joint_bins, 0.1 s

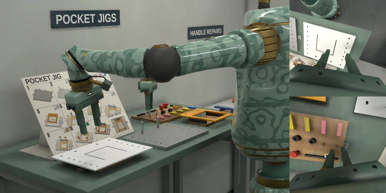R joints 82 42 -87 73 111 -97 60, 559 -310 63, 0 -1 -100, -1 100 -1, 22. L joints 87 52 -82 75 131 -108 37, 530 347 144, -7 -19 -98, 33 92 -21, 50. Torso joints 362. Base. Camera -39 1518 479, 31 -93 -19, -95 -32 -2

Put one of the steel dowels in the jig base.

128 128 128 128 128 128 128 52 127 127 128 125 128 128 126 116 128 128 128 128
